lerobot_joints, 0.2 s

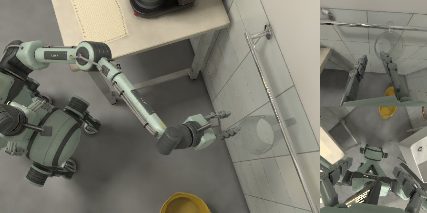R joints 152 11 -92 75 -31 112 -105, 332 34 343, 0 0 -100, 0 -100 0, 116. L joints 125 15 -119 45 76 -83 84, 801 314 264, 54 59 -60, 82 -54 20, 42. Torso joints 280. Camera 686 88 1286, -9 17 -98, 89 46 0
{"right_j1.pos": 152.1, "right_j2.pos": 11.0, "right_j3.pos": -92.3, "right_j4.pos": 74.7, "right_j5.pos": -30.7, "right_j6.pos": 111.9, "right_j7.pos": -105.1, "right_grip.pos": 100, "left_j1.pos": 125.5, "left_j2.pos": 15.5, "left_j3.pos": -119.4, "left_j4.pos": 45.3, "left_j5.pos": 76.2, "left_j6.pos": -83.4, "left_j7.pos": 84.2, "left_grip.pos": 36, "t1.pos": 280.1}

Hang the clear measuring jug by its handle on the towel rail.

{"right_j1.pos": 152.1, "right_j2.pos": 11.0, "right_j3.pos": -92.3, "right_j4.pos": 74.9, "right_j5.pos": -30.8, "right_j6.pos": 111.8, "right_j7.pos": -105.0, "right_grip.pos": 100, "left_j1.pos": 129.3, "left_j2.pos": 16.7, "left_j3.pos": -118.7, "left_j4.pos": 52.5, "left_j5.pos": 77.1, "left_j6.pos": -87.6, "left_j7.pos": 87.8, "left_grip.pos": 36, "t1.pos": 281.0}
